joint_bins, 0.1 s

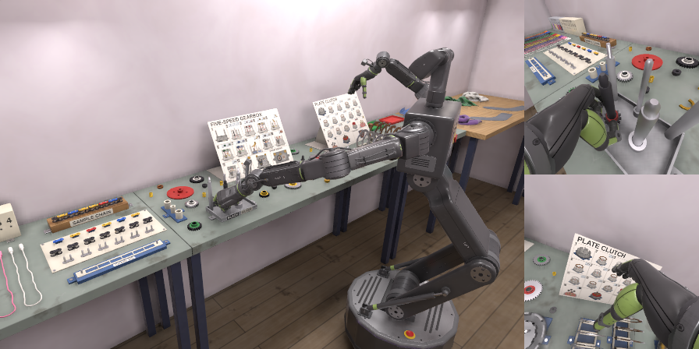R joints 92 78 -56 105 73 -96 55, 457 -430 324, 9 15 -98, 86 -51 0, 96, tips 15 -12 123, 21 106 124, 4 106 125, -13 107 122, -28 104 102. L joints 80 55 -104 49 100 -23 43, 658 510 32, 33 -37 -87, -76 -64 -2, 10, tips 18 -29 107, 18 -64 108, 6 -45 63, -10 -43 56, -22 -42 51. Torso joints 392. Base. Camera -142 1541 769, 47 -77 -42, -85 -52 -1

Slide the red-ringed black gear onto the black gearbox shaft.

128 128 128 128 128 128 128 255 128 128 128 128 128 128 128 128 128 128 128 128 128 128 128 128 128 128 128 128 128 128 32 128 130 127 129 126 128 128 128 128 128 128 128 128 128 128 128 128 128 128
